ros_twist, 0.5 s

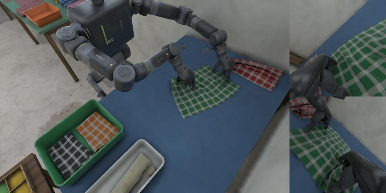R 471 130 21, 0 0 -100, 100 0 0, 62, tips 15 -5 125, 15 99 126, 7 44 74, -10 40 65, -22 39 58. L 603 297 13, -1 -5 -100, -96 30 -1, 66, tips 15 11 123, 15 -96 126, 6 -44 74, -10 -40 66, -22 -39 60. Base. Camera 778 -454 740, -48 39 -79, 74 66 -12

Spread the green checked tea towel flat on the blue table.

right_twist: {linear: {x: 0.000, y: -0.003, z: 0.015}, angular: {x: 0.00, y: 0.00, z: 0.00}}
right_gripper: {position: 0.062}
right_thumb: {thumb_x: 0.000, thumb_y: 0.000, thumb_z: 0.000}
right_index: {index_x: 0.000, index_y: 0.000, index_z: 0.000}
right_middle: {middle_x: 0.000, middle_y: 0.000, middle_z: 0.000}
right_ring: {ring_x: 0.000, ring_y: 0.000, ring_z: 0.002}
right_little: {little_x: 0.000, little_y: 0.000, little_z: 0.000}
left_twist: {linear: {x: 0.000, y: 0.000, z: 0.000}, angular: {x: 0.00, y: 0.00, z: 0.00}}
left_gripper: {position: 0.063}
left_thumb: {thumb_x: 0.000, thumb_y: 0.000, thumb_z: 0.000}
left_index: {index_x: 0.000, index_y: 0.006, index_z: 0.002}
left_middle: {middle_x: 0.000, middle_y: 0.000, middle_z: 0.000}
left_ring: {ring_x: 0.000, ring_y: 0.000, ring_z: 0.000}
left_little: {little_x: 0.000, little_y: 0.000, little_z: 0.000}
cmd_vel: {linear: {x: 0.000, y: 0.000}, angular: {z: 0.000}}
